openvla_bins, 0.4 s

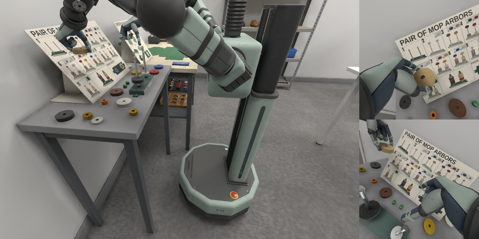R -231 -351 745, -3 98 17, -100 -3 0, 55, tips 12 -8 104, 13 83 106, 5 36 62, -9 33 55. L -352 -249 575, 1 43 90, 100 1 -2, 31, tips 13 -10 104, 12 -68 105, 5 -38 52, -9 -36 47. Base. Camera 1150, 0 -82 -57

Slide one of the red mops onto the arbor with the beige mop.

94 72 170 123 151 146 173 128 128 128 128 128 128 128 128 128 128 128 128 178 84 167 128 140 136 49 128 128 128 128 128 128 128 128 128 128 128 128 128 128 128
